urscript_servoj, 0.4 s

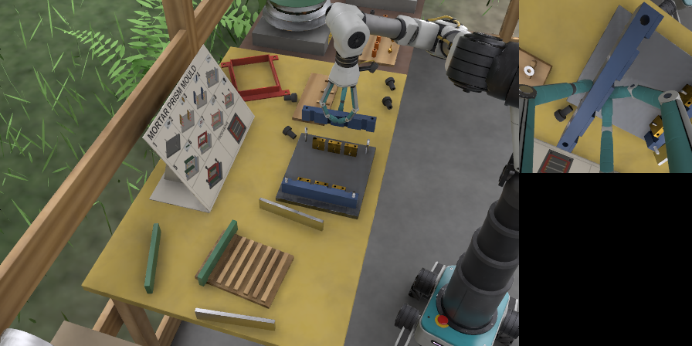R joints -61 17 90 129 -109 112 127, -7 -534 144, 1 -3 -100, 96 27 0, 15, tips 0 -25 199, 6 6 197, -6 6 197. Torso joints 449. Base. Camera 1030 -74 1166, -54 -39 -74, -55 84 -4
servoj([-1.0669, 0.2981, 1.5703, 2.2582, -1.8938, 1.9492, 2.2079])
rq_move(234)
set_thumb([0.000, -0.025, 0.199])
set_index([0.006, 0.006, 0.197])
set_middle([-0.006, 0.006, 0.197])
set_torso([0.449])
set_base([0.000, 0.000, 0.0000])

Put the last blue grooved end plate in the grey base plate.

servoj([-1.0594, 0.2749, 1.5189, 2.2567, -1.9448, 1.9121, 2.1923])
rq_move(227)
set_thumb([0.000, 0.012, 0.184])
set_index([0.001, -0.018, 0.189])
set_middle([-0.003, -0.017, 0.190])
